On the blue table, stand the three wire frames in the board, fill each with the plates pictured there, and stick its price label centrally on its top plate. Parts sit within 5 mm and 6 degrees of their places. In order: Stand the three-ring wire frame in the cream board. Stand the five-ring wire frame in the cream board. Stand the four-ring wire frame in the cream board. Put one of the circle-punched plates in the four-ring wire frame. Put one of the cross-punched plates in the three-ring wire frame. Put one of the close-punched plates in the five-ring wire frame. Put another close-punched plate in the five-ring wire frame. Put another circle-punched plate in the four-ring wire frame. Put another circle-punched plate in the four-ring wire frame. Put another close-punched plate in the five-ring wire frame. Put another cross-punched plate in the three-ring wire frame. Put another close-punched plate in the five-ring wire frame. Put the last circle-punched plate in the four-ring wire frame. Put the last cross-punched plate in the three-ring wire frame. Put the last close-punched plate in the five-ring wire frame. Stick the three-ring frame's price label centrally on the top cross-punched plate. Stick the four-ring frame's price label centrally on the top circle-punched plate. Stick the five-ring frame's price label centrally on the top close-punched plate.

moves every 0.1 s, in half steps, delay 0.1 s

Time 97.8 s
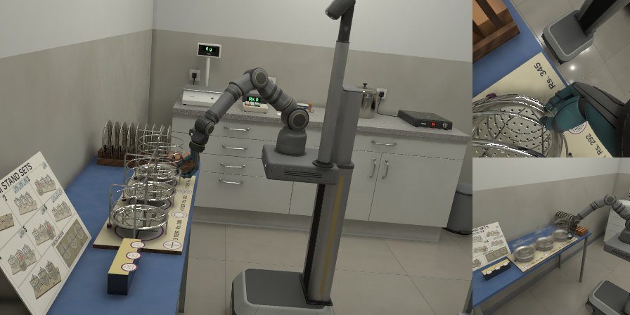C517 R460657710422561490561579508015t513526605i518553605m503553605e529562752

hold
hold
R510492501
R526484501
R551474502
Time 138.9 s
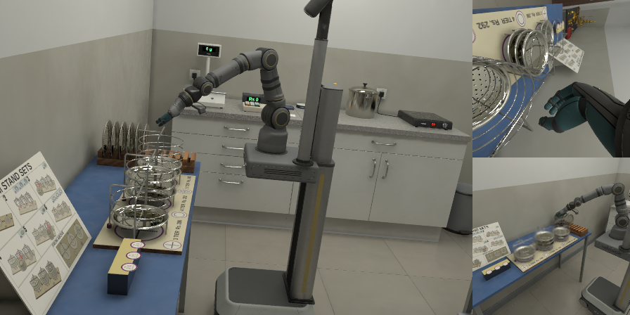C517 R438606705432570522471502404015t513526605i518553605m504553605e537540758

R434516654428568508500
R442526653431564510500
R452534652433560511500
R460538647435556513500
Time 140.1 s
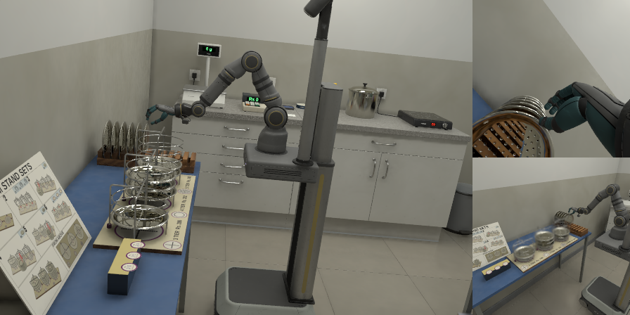C517 R420620766432573501427432494015t513526605i518553605m504553605e523545770

hold
hold
hold
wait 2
R500500500
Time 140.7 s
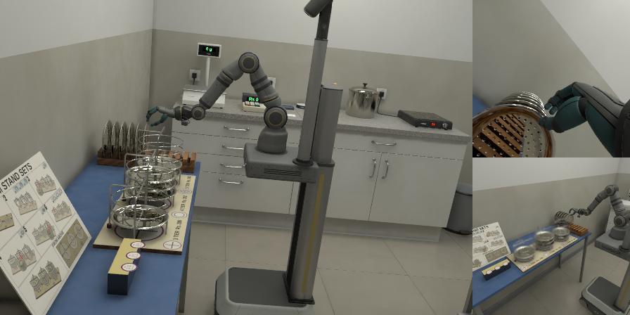C517 R420622768430572499428430499015t513526605i518553605m504553605e521547771

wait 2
R488512499e485510510
R478524500
R472532501
R472528501t500504500i500498500m500498500
R482518500t500506500i500495500m500496500
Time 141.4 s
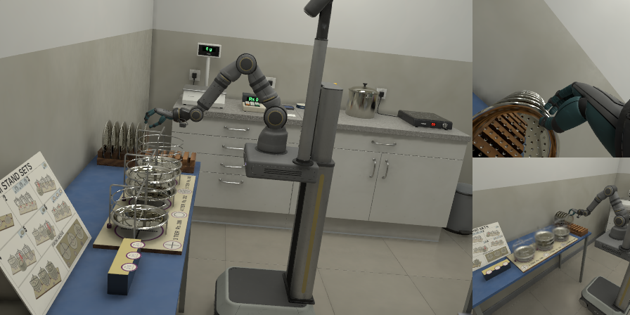C517 R417625768431572499428431499015t513526605i518553605m504553605e518549772

R488510499t500506500m500496500
Rt500506500i500495500m500496500
Rt500506500i500495500m500496500
Ri500495500m500496500
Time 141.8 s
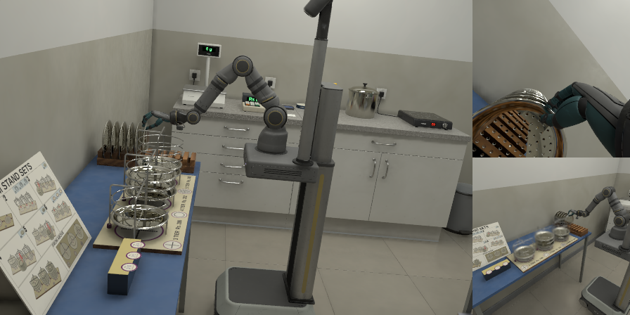C517 R415627768430572499428430499004t513532605i518548605m504549605e515551772

Rt500501499i500499500m500495500
R500500502t500506498i499497499m500499500
Rt501513495i499493497m500498498
Rt502520492i499489495m500496497
Rt502521492i499487495m500495497
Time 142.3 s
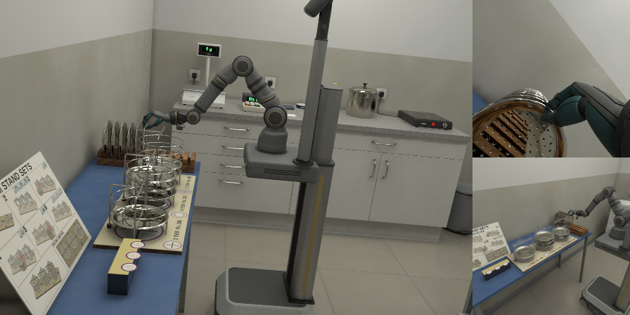C517 R415627768430572499428430499000t513534605i518546605m503546605e515551772

R500500502t502520492
hold
Ri499487494
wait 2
R500488500
R500474500
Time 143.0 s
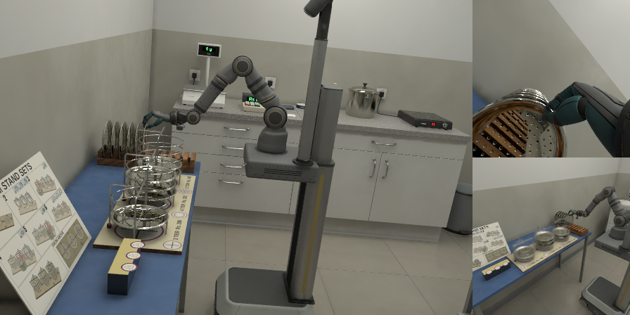C517 R415628768430572499428430499000t512535605i516546605m503546605e515551772

R500448500
R500426502
R500412502
R502408500502500498500
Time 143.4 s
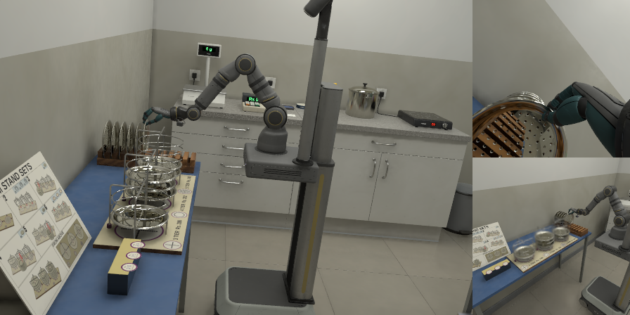C517 R415621768430572499428430499000t512535605i516546605m503546605e519548772

R511420495508498495500
R523436487517494490500
R538456480526490483500
R547472473534486478500
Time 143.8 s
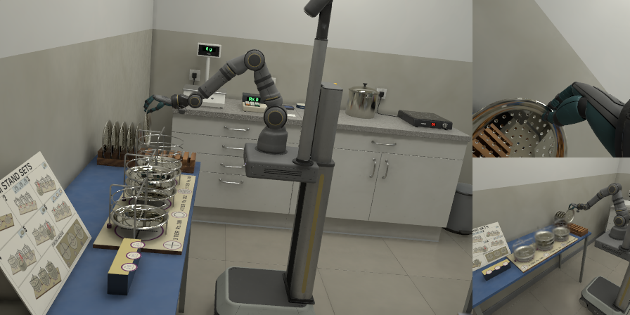C517 R416608767432573501427432496000t512535605i516546605m503546605e528543771

R557490468540480476500
R562502463545476473500
R570516458549472471500
R577524453551468468500
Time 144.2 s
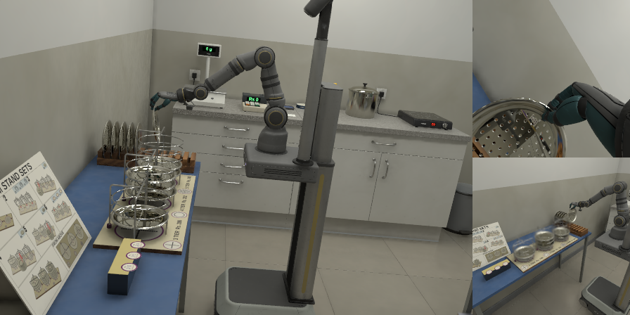C517 R425606763441580511420444476000t512535605i516546605m503546605e538539769

R585534450553462466500
R591542448554458464500
R597548445556452464500
R602554441558448463500
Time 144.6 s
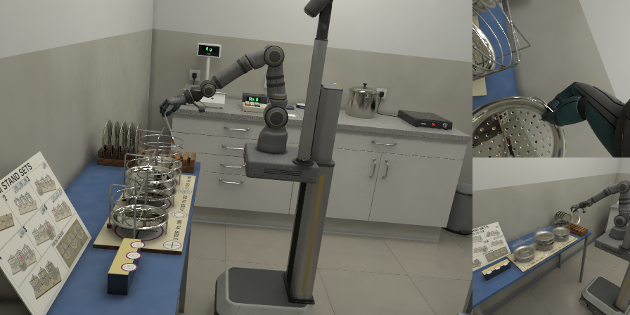C517 R438611755452584525420470448000t512535605i515546605m503546605e547537767

R608558436559444465500t501519492
R613560431558438463500
R617562429557432466500
R619560425557428466500
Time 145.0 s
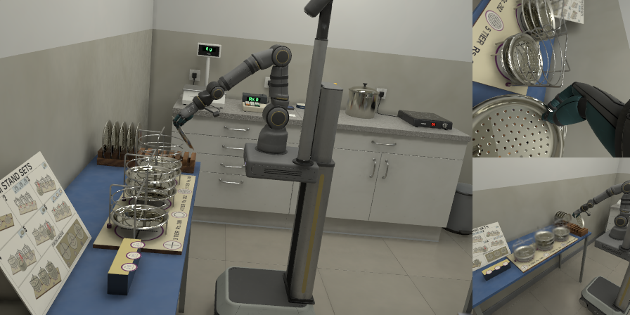C517 R455620746458582539437505422000t512535605i515546605m503546604e553536767

R622560422555422468500
R623554424555420470500
R623550426554416474500
R621546432552412476500
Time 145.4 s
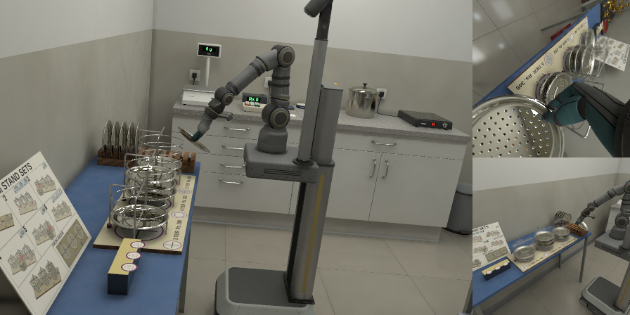C517 R475629734454576546477540411000t512535605i515546605m503546604e556536766

R618540437548410479500
R613534445546408481500
R603528453545408485500
R594522458541408489500
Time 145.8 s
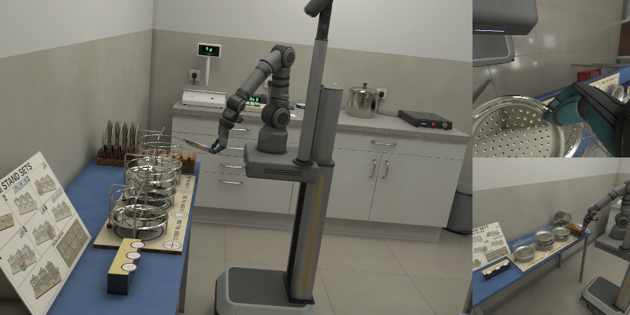C517 R493635724441569541524564427000t512535605i515546605m503545604e556536765

R580516463537412492500
R567510467534416494500
R549504472530422499500
R535500474524428501500
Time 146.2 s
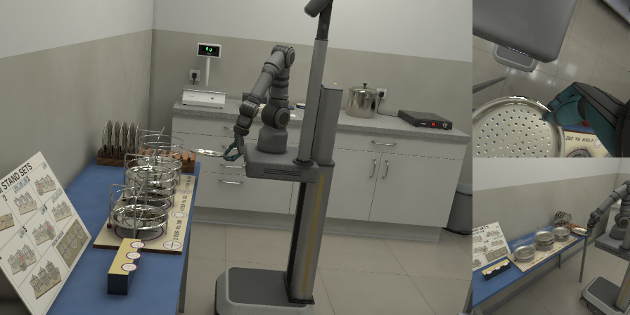C517 R507638717428565523555575463000t512535605i515546605m503546604e556536763

R518498478521438504500
R504494481515448504500
R489494487511460505500
R481492492505474506500
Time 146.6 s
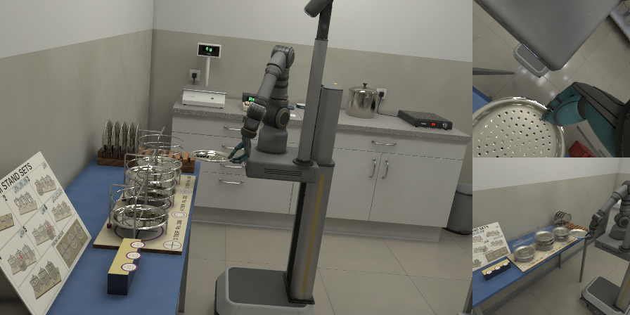C517 R511638712422562503562578495000t512535605i515546605m503546604e556536762

R483494496502486504500
hold
hold
Rt500519492i501486494m500497499
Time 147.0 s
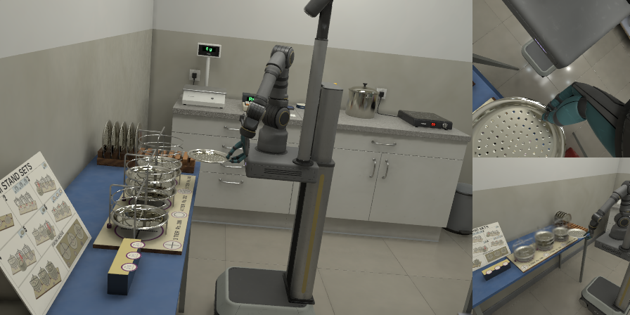C517 R509637710421561495560580504000t512535605i515546605m503546604e555536762

R498498502
hold
R496498502500502500500
R494500501504504496500
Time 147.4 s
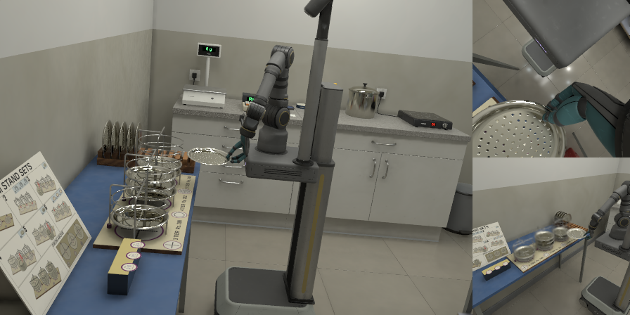C517 R509637710421561495560580504000t511535605i516546605m503547605e555536762

R480500500503506494500
R458500501
R426500500
R393498500t503519493i501488495m501495498
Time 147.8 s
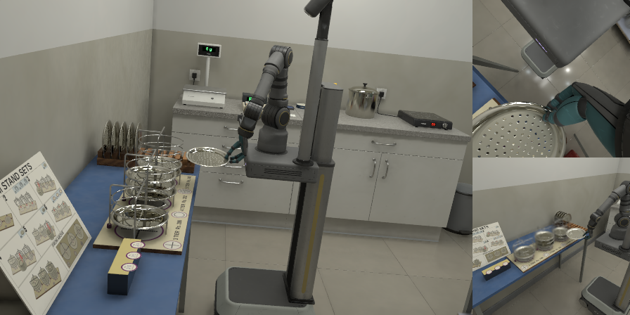C517 R507637710422563498563578504000t510535605i516545605m503547605e553536760

R367498500e440514464
R353498500e433520461
R353500500t503519492i498491496m500494497
R361500501500500502500
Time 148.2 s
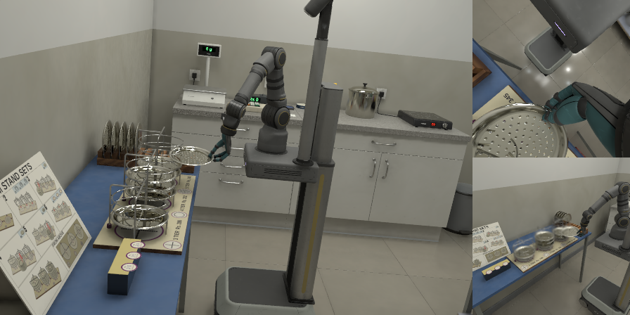C517 R488637710423563498563577504000t511535605i520544605m504547605e544538755

R379500501
R402500503
R424504502
R446508502t504519492i499489495
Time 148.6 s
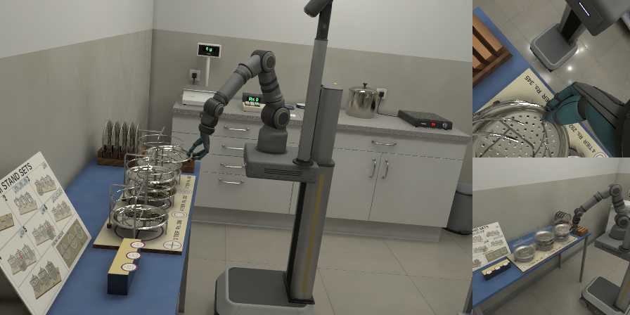C517 R468638710423563499563577504000t511535605i518545605m503547605e533543751

R464514500
R478518500
R488518501t502510497i499494498m500498499
R494514501t499500500i499500500m500501500
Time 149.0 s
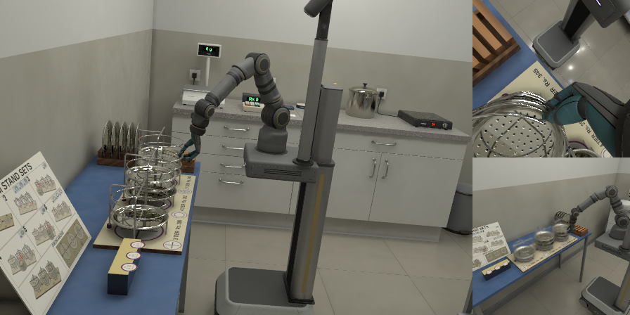C517 R460640710422563499563578504000t511535605i519546605m503547605e528546749

Rt500499500i500501500
Rt500499500i500501500m500502500
Rt500499499i500502500m500503500
Rt500498499i500503500m500503500
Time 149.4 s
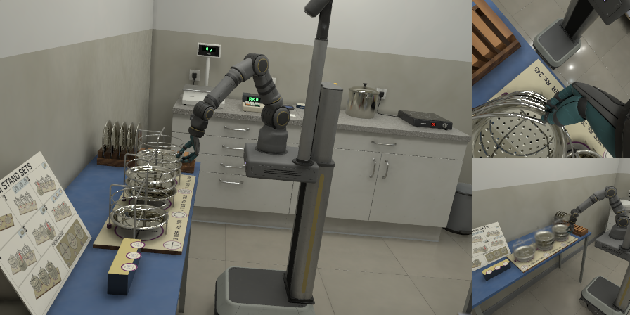C517 R459641710422563499563578504003t511532606i519547606m503548605e527546748

Rt500491499i500507500m500507501
Rt501492499i500505500m500505501
Rt501495500i499502500m500502501
R502496502t501499500m500499500
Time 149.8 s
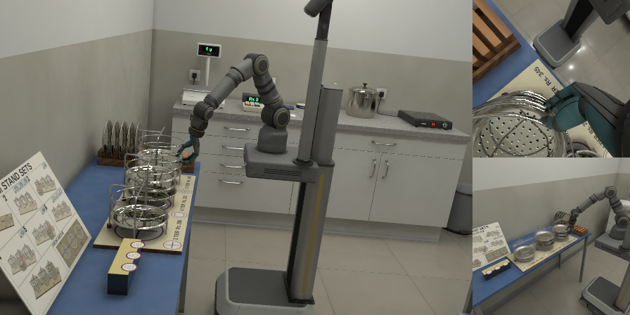C517 R460641709422563499563578504015t512526604i518553606m503554605e527546748

R512492503
R528484503
R555474502t500501500
R569468507498504500500
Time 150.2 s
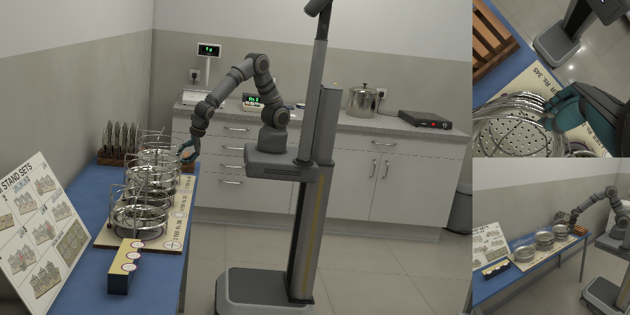C517 R461641710422563499563578504016t512525604i518553606m503553605e529545749

R566472517496514502500
R550480531490528503500
R525488544485542506500
R506492552479554508500
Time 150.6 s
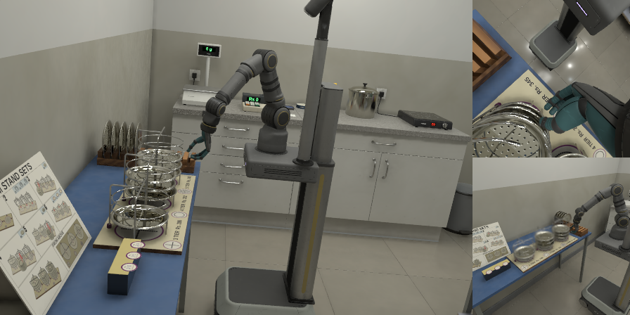C517 R471636712421562502562579499015t513526604i518553606m503553605e537541753

R489496562473564511500
R473498569469572511500
R462498575463580514500
R452498580459584514500
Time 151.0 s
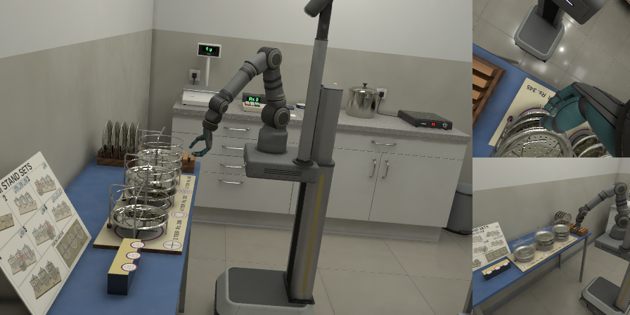C517 R471635721422559519552579469015t513526604i518553606m503553605e541539757

R447496582456586517500
R441494585452586517500
R435494586450586520500
R431490584446586522500
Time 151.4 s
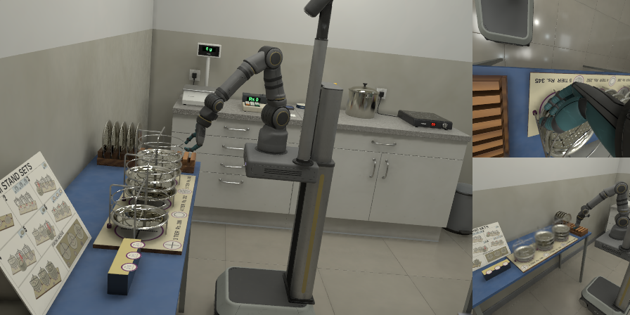C517 R464635734431560540522571433015t513526604i518553606m503553605e542538760

R428488580444584524500
R426484576443580526500
R423482571443576530500
R421478565443572532500
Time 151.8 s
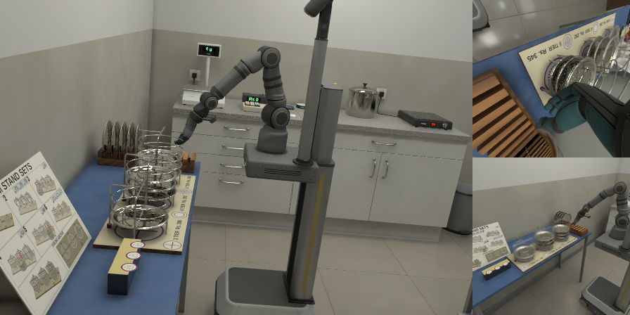C517 R453634747445567550477546414015t513526604i518553606m503553605e540538762

R420474557441570535500
R419472551440566537500
R420472545438560537500
R422472541436554537500
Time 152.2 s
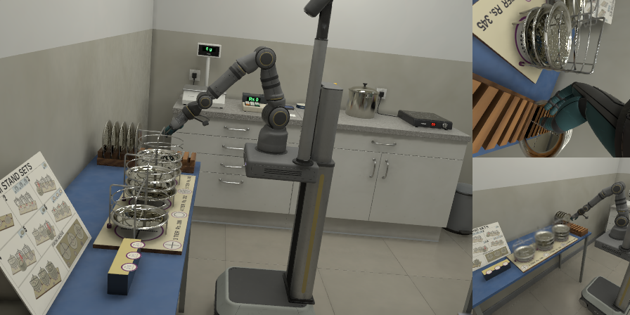C517 R440630757453574548438511422015t513526604i518553606m503553605e536540763

R424472537436548537500
R427470532434544537500
R431472530434540537500
R437474527433534535500
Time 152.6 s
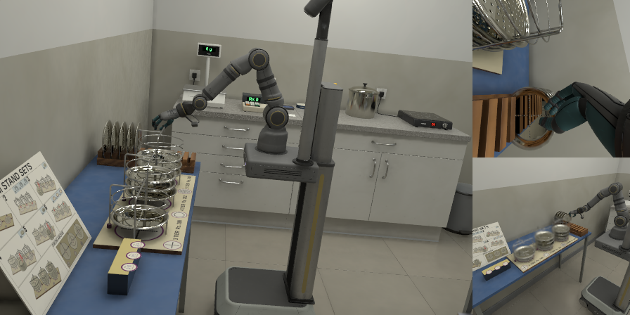C517 R428626762449579534421472446015t513526604i518553606m503553605e530542767

R442478524435528533500
R448482524439522531500
R454488521445518528500
R462494518450514524500
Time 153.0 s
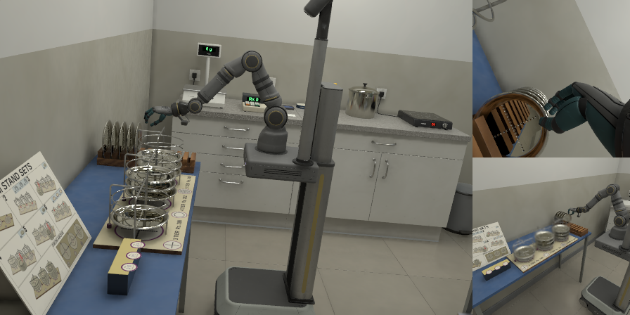C517 R418622766439578515421443476015t513526604i518553606m503553605e523545770

R469502513462510516500
R479508510471506511500
R489508505
R494506505
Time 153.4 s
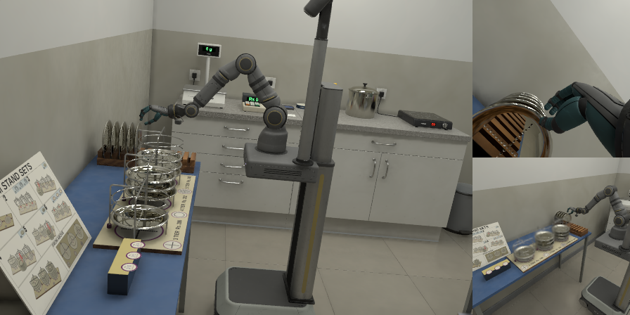C517 R412621768431573501427432497015t513526604i518553606m503553605e518549773

hold
hold
hold
R486512502
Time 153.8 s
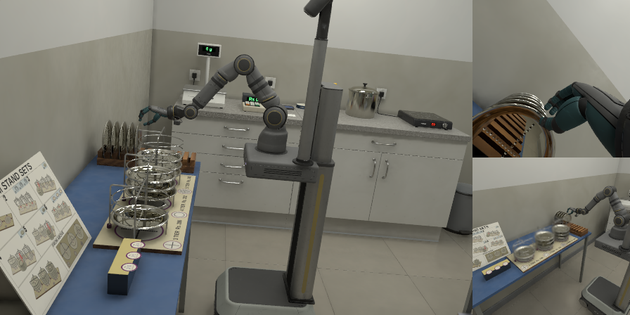C517 R411622768431572499428430499015t513526604i518553606m503553605e517550774

R474524503
R468532501
R472530501t500503500i500496500m501497500
R482520500t500505500i500494500m501495500
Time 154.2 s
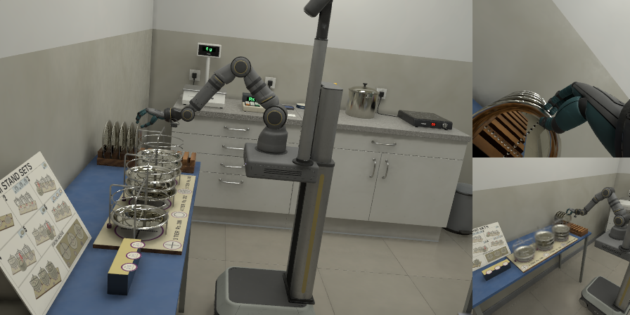C517 R408626768431572499428431499015t513526604i518553606m503553605e513553774

R490510501i500494500m500495500
Rt500505500i500494500m500495500
Rt500504500i500494500m500495500
Rt500504500m500494500
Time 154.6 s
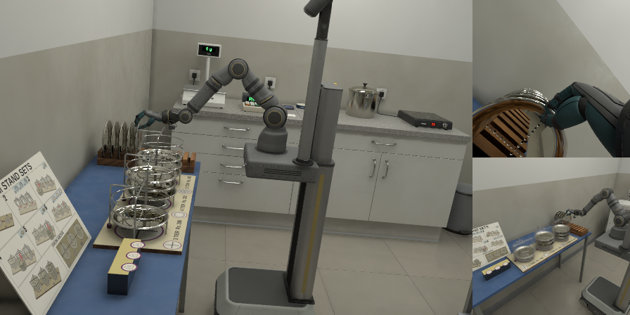C517 R406628768431572499428431499003t513531605i518546606m503547606e511555774

Rt500504499i500495498m500499499
Rt501511496i499492496m500498498
Rt502517493i499488495m500496497
R498494500t502517492i499488494m500495497
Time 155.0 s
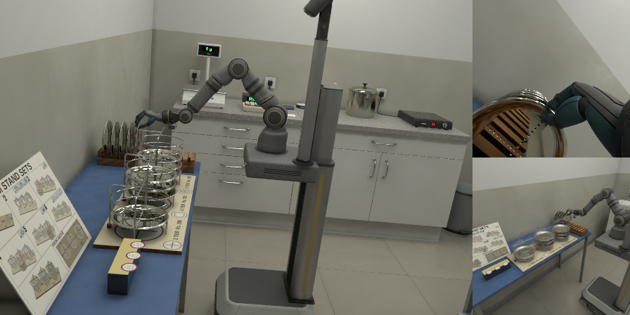C517 R406628768431572499428431499000t513532605i518544606m503545605e511555775

R500482500t502517493i499486495m500494498
R500460500
R500438502m501495498
R500420502
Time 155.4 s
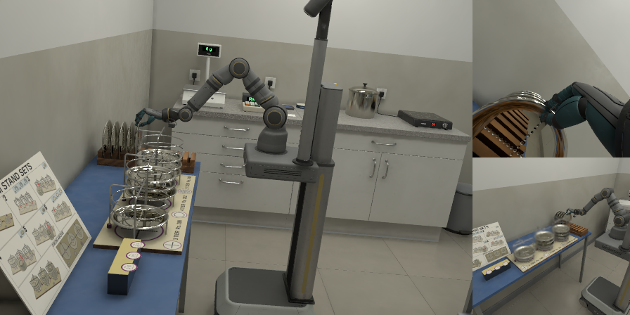C517 R406625768431572499428431499000t514531605i523542606m503544605e512554774

R500408502
R505406493500500498500
R516408478501498494500
R523412457503496492500
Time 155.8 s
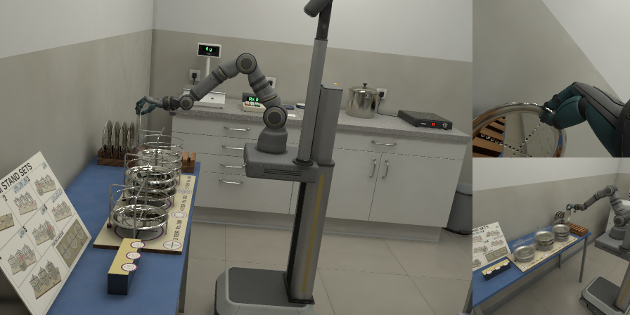C517 R406610768431572499428431499000t513531605i523541605m504545606e519548773

R526412439505494493500
R522412423508490495500t503519492i494489494
R517410414508486499500
R513410402510482501500
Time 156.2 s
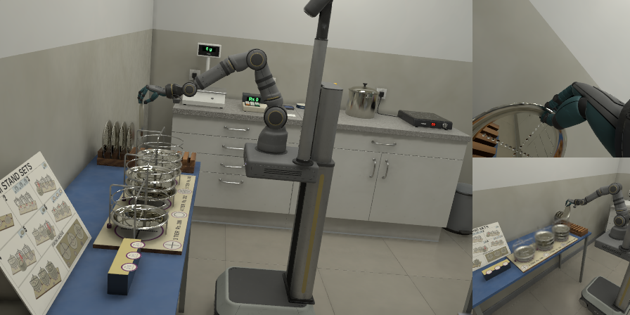C517 R410597758434575499425434494000t512532604i518542605m504545605e528542770

R514410392510478503500t505518493i501489496
R517412383513474505500
R521414377515472504500
R526422370517468504500i498487494
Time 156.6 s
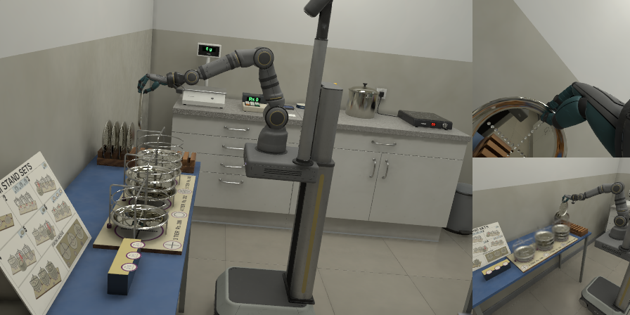C517 R413583741433574496428433481000t513532604i519543606m504544605e534540766

R533430364519466504500
R541442359523462504500
R551452356525458503500i502489496
R561464355530456501500
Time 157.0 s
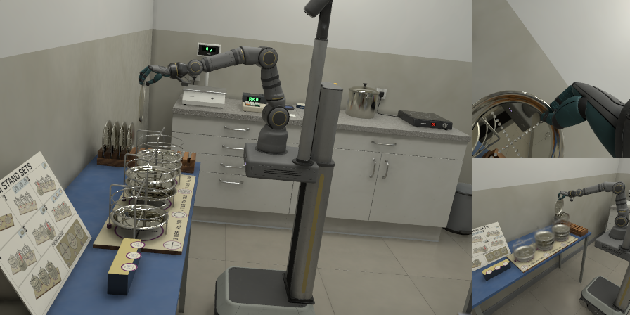C517 R418572719432573491435435461000t514533604i514544605m504543605e538539763

R571476353532454501500t501517493i502487495m500497498
R582486352536452500500
R593498355540450500500
R601508360544450501500
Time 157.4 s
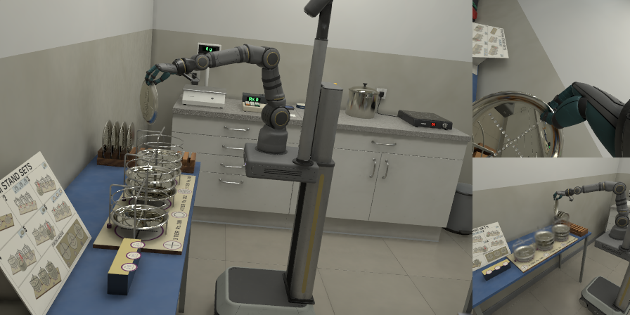C517 R429568695435575488448445435000t515533604i517544606m504544605e539539759

R610520363546448501500
R621532370548448501500e508504467
R627542377552446500500
R635556387555446502500
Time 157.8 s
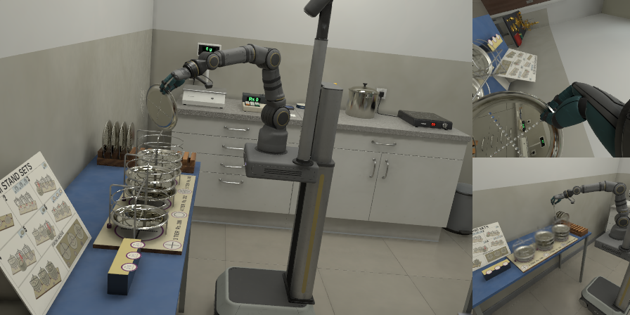C517 R447572673438578490471465411000t515533604i518544606m504544605e540539756

R640570396557444502500t499517493i499487494
R643584408559444502500
R648596419561442501500
R649604431563440503500
